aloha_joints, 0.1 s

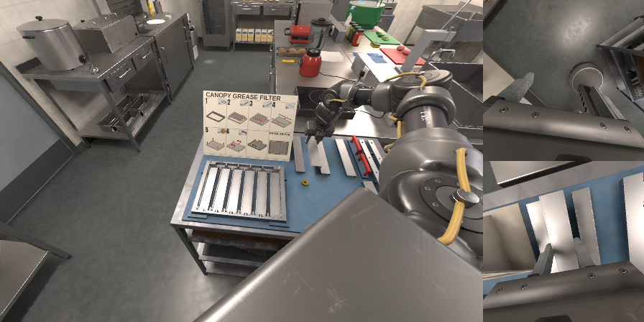R joints 87 73 -115 71 -51 -2 -48, 474 -705 94, 20 -18 -96, -66 -75 0, 39. L joints -28 125 23 116 -67 23 136, 418 475 325, 0 0 -100, 0 -100 0, 110. Torso joints 906. Base. Head -35 48. Camera 115 -45 700, 55 -38 -74, -57 -82 0
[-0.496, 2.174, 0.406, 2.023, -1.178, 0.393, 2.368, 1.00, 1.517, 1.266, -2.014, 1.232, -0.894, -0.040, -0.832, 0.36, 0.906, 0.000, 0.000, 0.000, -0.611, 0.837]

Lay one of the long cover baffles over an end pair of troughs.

[-0.493, 2.172, 0.405, 2.024, -1.179, 0.392, 2.367, 1.00, 1.541, 1.357, -1.989, 1.479, -0.948, -0.169, -0.730, 0.27, 0.906, 0.000, 0.000, 0.000, -0.611, 0.837]
